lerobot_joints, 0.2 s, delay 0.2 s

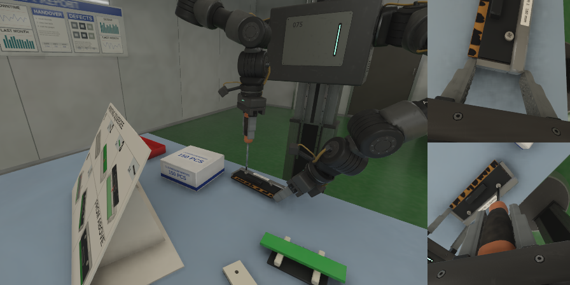R joints 101 9 -113 111 -67 2 50, 441 -75 167, 0 0 -100, -63 -77 0, 29. L joints 71 29 -110 91 -32 8 48, 469 71 18, -11 -60 -79, -98 18 0, 58. Torso joints 801. Base. Camera 1035 232 392, -75 -56 -36, -60 80 0
{"right_j1.pos": 100.5, "right_j2.pos": 9.0, "right_j3.pos": -112.9, "right_j4.pos": 111.4, "right_j5.pos": -66.6, "right_j6.pos": 2.2, "right_j7.pos": 50.0, "right_grip.pos": 26, "left_j1.pos": 71.0, "left_j2.pos": 28.8, "left_j3.pos": -109.8, "left_j4.pos": 90.8, "left_j5.pos": -32.4, "left_j6.pos": 8.2, "left_j7.pos": 48.0, "left_grip.pos": 52, "t1.pos": 801.4, "forward.pos": 0.0, "left.pos": 0.0, "turn_left.pos": 0.0}

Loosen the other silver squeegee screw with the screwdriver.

{"right_j1.pos": 98.8, "right_j2.pos": 9.6, "right_j3.pos": -110.2, "right_j4.pos": 111.7, "right_j5.pos": -69.6, "right_j6.pos": 1.2, "right_j7.pos": 106.6, "right_grip.pos": 0, "left_j1.pos": 71.0, "left_j2.pos": 28.9, "left_j3.pos": -109.8, "left_j4.pos": 91.0, "left_j5.pos": -32.3, "left_j6.pos": 8.0, "left_j7.pos": 48.0, "left_grip.pos": 43, "t1.pos": 800.8, "forward.pos": 0.0, "left.pos": 0.0, "turn_left.pos": 0.0}
